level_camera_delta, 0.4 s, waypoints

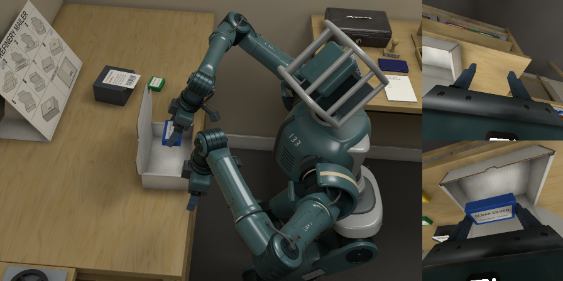R -83 1066 1068, -40 92 3, -6 0 -100, 90. L -15 1043 810, -20 98 2, -5 1 -100, 70. Base. Camera 2050, 2 72 70, 100 -3 0

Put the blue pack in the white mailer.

R488513516500500500492 L501501497499500499500 B500500500
